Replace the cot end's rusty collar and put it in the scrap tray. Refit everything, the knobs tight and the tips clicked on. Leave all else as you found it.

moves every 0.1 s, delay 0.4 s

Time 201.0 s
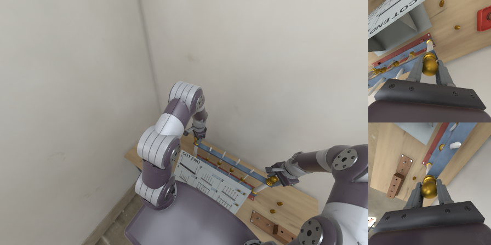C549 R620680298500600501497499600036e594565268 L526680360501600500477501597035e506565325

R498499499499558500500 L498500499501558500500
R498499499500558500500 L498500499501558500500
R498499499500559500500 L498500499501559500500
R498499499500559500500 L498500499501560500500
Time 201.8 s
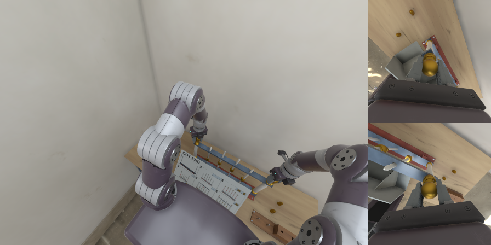C549 R620680299500600500600499495036e594565268 L526680360500600500599500515036e506565325

hold
hold
R498500499500501500515 L499499499500502500515
hold
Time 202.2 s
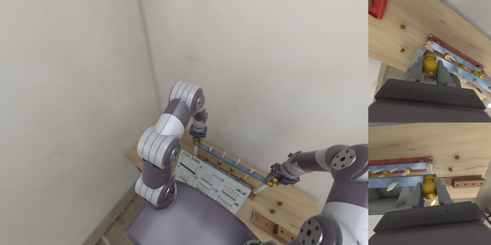C549 R620680299500600500589500455035e594565268 L526680360500600500596500473035e506565325

hold
hold
R500495499 L500493500
R500488499 L500481500
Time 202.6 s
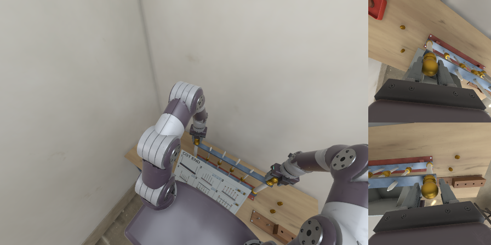C549 R620680299500600500589500454050e594565268 L526680360500600500596500472049e506565325

R501480499 L497468499500499500500
R502473499500501500500 L492457497500497500500
R507469501 L480459495500493500494
R512469502500502500500 L463472493500487500500
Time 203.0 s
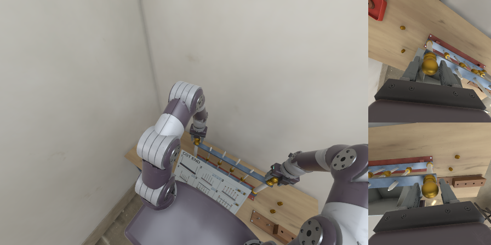C549 R620679299500600500589500454050e594565268 L526678360500600500596500471050e506565325

R521478505500503500494 L451486491499483500500
R532494507500505500500 L447495491499481500500
R538510507500506500500 L448499491499481501500
R537521503500506500500 L451500491500481501500
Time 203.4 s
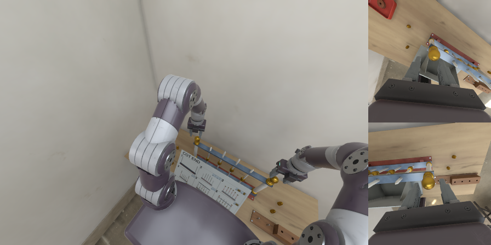C549 R622668299500600500588500453050e592559265 L521662360501600501598500478044e500556317

R533528497500506500500 L452500490500481501500
R529532492500506499500e515515504 L452501490500480501500e481500492
R524535488500506499500e513511503 L458511491499482501500e484506500
R519537486500505499500 L468527493499485501500
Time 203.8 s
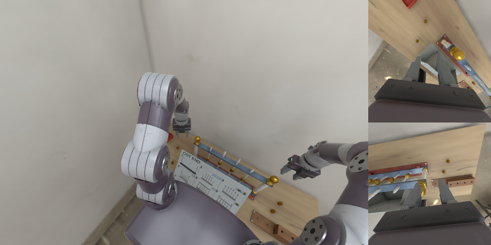C549 R636667302500600500585500447044e598562265 L500660356501600500600499504044e490551312

R517539485500505500500 L480543496500489501500
R515541484500505500500 L491552499500493501500
R513541483500505499500 L497555499500496501500
R511540481501505499500 L499556498500497501500
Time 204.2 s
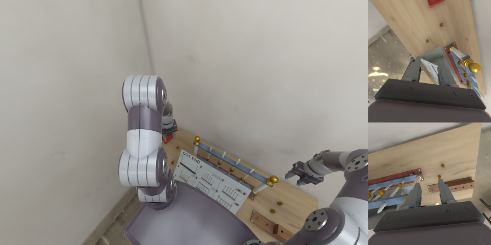C549 R647680299500600500580500440044e608572268 L483663354501600500595499530044e482551310

R510539481501505499500 L499556498501497501500
R509540481500504499500 L499556498501496500500
R508540483500504499500 L499556498501496500500
R508540486500503499500 L499556499501497500500
